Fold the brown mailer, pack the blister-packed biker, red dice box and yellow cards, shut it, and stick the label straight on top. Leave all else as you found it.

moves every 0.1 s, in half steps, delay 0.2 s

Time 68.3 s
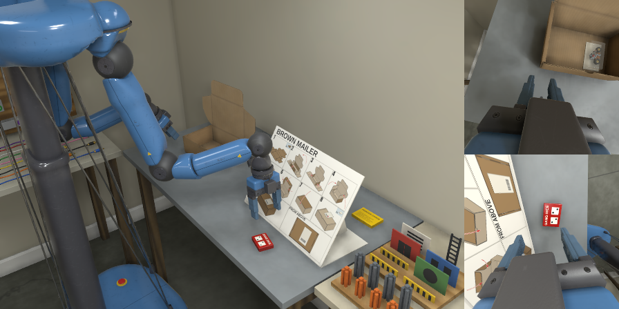C529 R512732558505599489413499452076e433694579 L424730703541585534565500424030e324696663

hold
R500500503500500500500
hold
R498504499
R490528490500502500500
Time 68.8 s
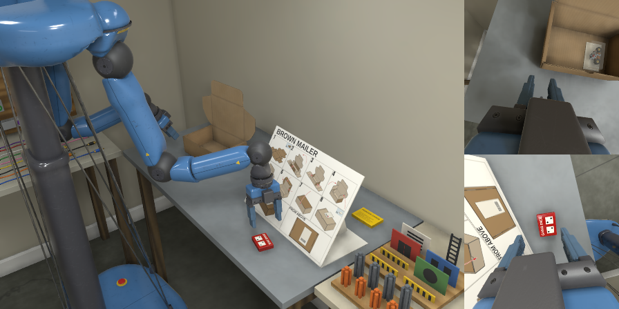C529 R511735553505599487406500465076e432694578 L424730703541585534565500424030e324696663

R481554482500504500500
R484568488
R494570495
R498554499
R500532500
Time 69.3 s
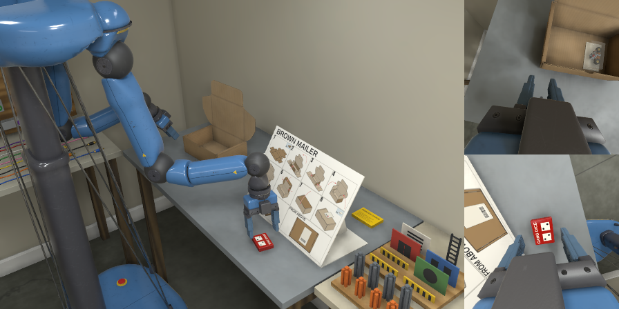C529 R508747550504599487406499467076e429695578 L424730703541585534565500424030e324696663

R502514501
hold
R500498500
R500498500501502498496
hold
